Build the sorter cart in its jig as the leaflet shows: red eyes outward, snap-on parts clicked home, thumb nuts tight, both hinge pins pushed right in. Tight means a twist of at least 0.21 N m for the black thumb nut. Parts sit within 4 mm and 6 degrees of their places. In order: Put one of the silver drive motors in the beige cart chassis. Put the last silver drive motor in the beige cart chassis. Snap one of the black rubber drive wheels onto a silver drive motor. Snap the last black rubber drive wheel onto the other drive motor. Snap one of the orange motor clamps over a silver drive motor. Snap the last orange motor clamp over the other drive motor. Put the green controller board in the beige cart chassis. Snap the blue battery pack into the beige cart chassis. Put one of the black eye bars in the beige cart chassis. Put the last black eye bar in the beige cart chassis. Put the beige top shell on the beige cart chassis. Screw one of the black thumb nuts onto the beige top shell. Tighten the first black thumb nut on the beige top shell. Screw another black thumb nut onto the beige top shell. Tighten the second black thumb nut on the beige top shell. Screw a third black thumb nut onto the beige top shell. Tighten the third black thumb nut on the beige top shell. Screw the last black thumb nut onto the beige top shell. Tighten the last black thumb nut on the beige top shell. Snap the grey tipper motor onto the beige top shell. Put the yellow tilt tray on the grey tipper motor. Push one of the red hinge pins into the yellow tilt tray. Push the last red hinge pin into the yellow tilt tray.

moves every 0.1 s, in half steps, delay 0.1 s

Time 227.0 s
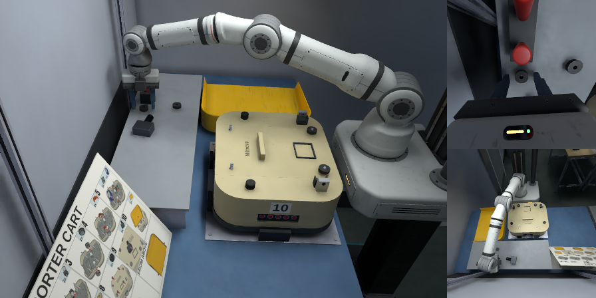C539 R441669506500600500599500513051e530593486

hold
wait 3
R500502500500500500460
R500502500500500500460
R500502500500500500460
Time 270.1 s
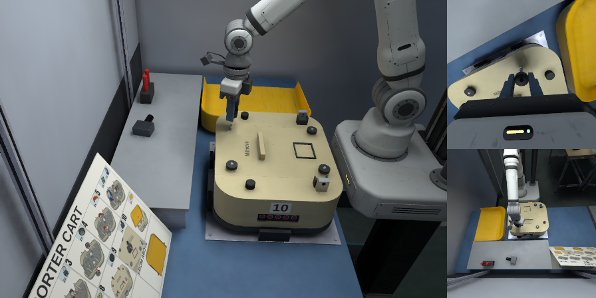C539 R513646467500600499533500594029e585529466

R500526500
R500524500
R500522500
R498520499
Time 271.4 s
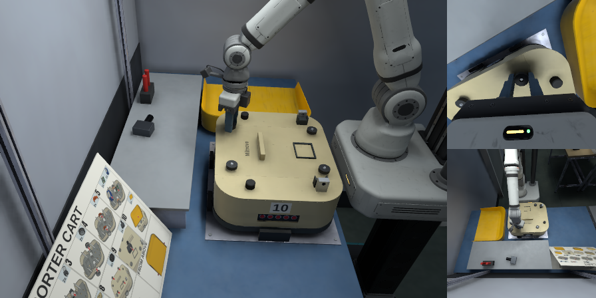C539 R513655467500600500539500592029e579531466

R501506498500618500500
R501506498500624500500
R501506498500624500500
R501506498500624500500
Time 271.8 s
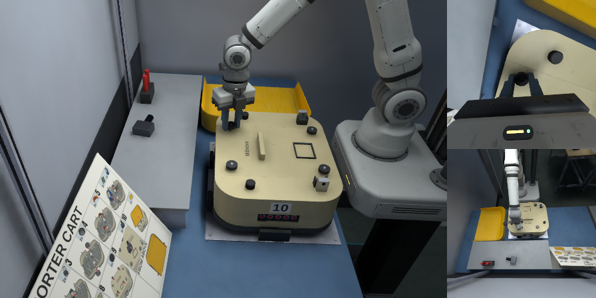C539 R513655467500600500594500534029e579531466

R501506498500624500500
R501506498500624500500
R501506498500624500500
R501506498500624500500
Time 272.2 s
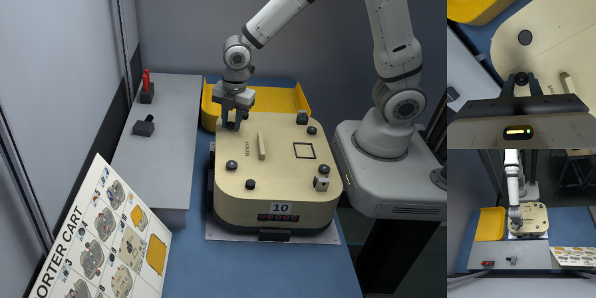C539 R513656467500600500586500449029e579531466

R501506498500624500500
R501506498500624500500
R500506500500624500500
R500506500499624502500
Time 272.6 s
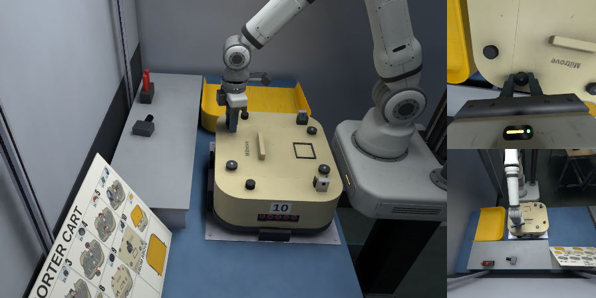C539 R513656467501600500515500401029e579532466

R500506500499624502500
R500506500500624500500
R500506500500624500500
R500506500500624500500
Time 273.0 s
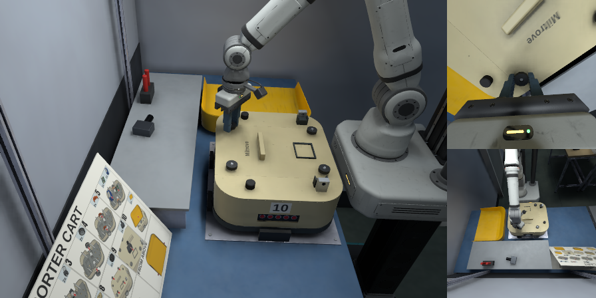C539 R513656467500600500433500426029e579532466

R500506500500624500500
R500506500500624500500
R500506500500624500500
R500506500499624502500
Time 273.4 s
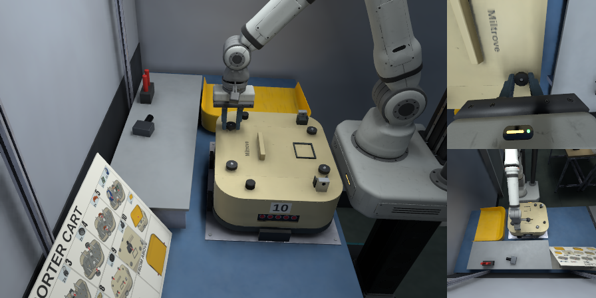C539 R513656467501600500400501505029e579532466

R500504500499624502500
R500504500500624500500
R500504500500624500500
R500504500500616500500
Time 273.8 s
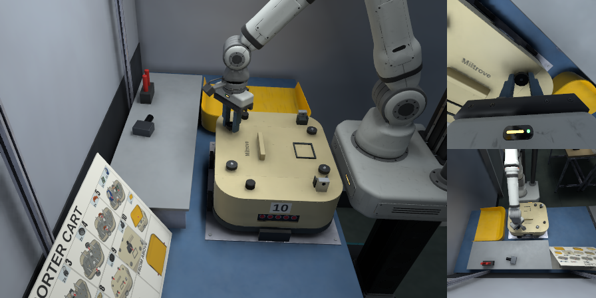C539 R513656467501600500440500580029e579532466

R500504500500576500500
R500504500500532500500
hold
hold
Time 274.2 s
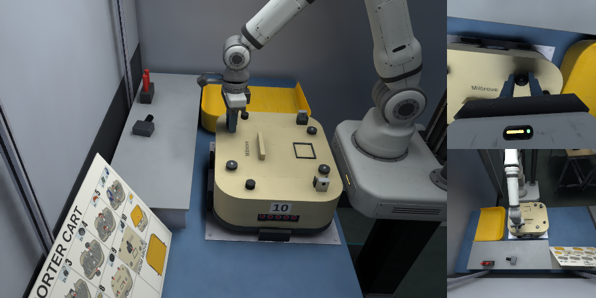C539 R513656467500600500481500598029e579532466

R501504498500450500510
R501504498500400500506
R500504500500376500500
R500500500500376500500
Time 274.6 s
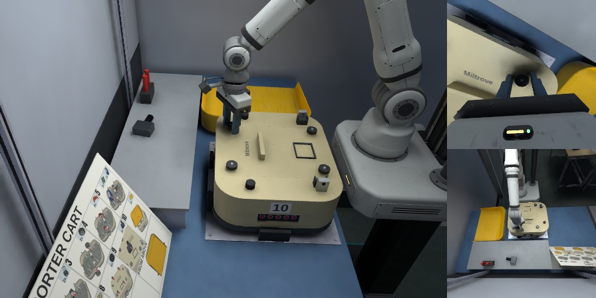C539 R513656466500600500440500580039e579532466

R502500501500376500500
R500500500500376500500
R500500500500376500500
R500498500500376500500
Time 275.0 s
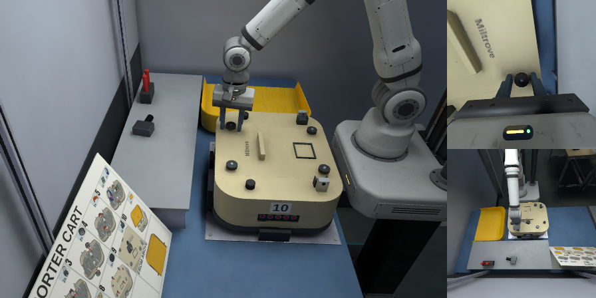C539 R513656467500600500400500503039e579532466

R502498501500376500500
R500500500500376500500
R500500500501376498500
R500500500501376498500
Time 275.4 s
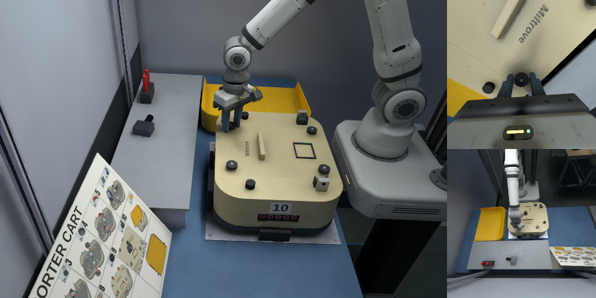C539 R513656467500600500435500424035e579532466

R500500500500376500500
R500500500500376500500
R500500500500376500500
R500500500500376500500
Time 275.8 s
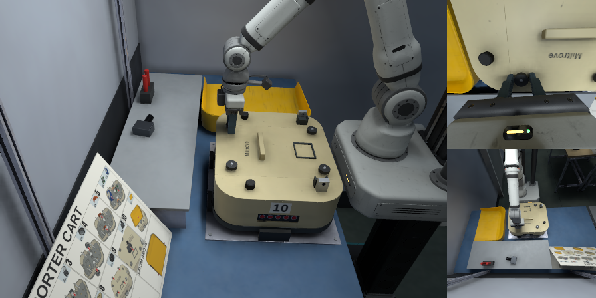C539 R513656467500600500519500402035e579532466

R502500501500376500500
R502500501500376500500
R500500500500376500500
R500500500500376500500
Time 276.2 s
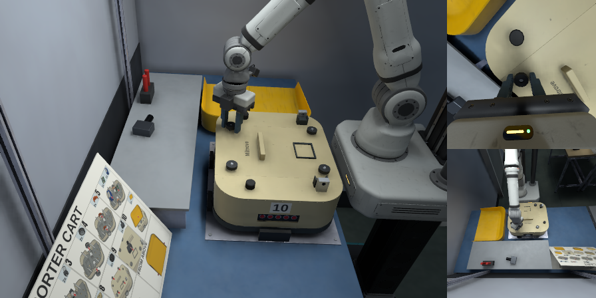C539 R513656467500600500588500453035e579532466

R500500500500376500500
R500498500502376501500
R500498500502376501500
R500500500500392500488
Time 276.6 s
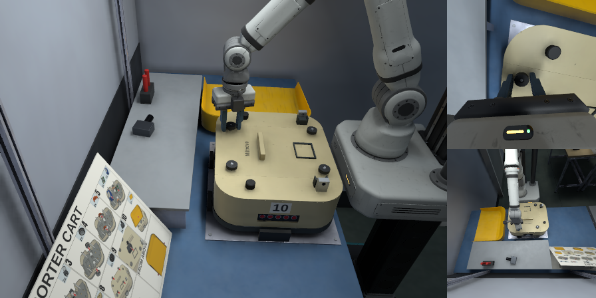C539 R513656467500600500592500540035e579532466

R500500500500474500500
R500500500500566500500
R501500498500614500500
R501500498500624500493
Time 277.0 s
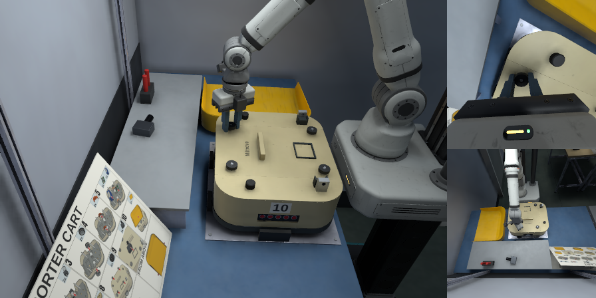C539 R513656467500600500592500539027e579532466

R501500498500624500493
R501500498500626500504
R501500498500626500500
R501498498500624500500
